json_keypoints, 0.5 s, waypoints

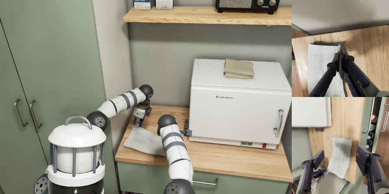R 547 143 1014, 45 38 -81, -62 -52 -59, 80. L 550 399 942, -4 30 -95, 85 51 12, 2. Camera -68 -513 1798, 50 68 -53, 79 -62 -4
{"right": {"points": [493.0, 97.4, 1111.1, 577.9, 169.2, 1043.6, 516.0, 117.3, 984.7]}, "left": {"points": [554.5, 362.5, 1056.0, 559.1, 404.5, 943.1, 540.0, 393.2, 940.3]}}

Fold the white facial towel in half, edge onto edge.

{"right": {"points": [492.9, 97.4, 1111.0, 577.8, 169.1, 1043.6, 515.9, 117.3, 984.6]}, "left": {"points": [558.2, 373.5, 1037.4, 565.5, 416.2, 925.0, 548.4, 406.1, 921.9]}}
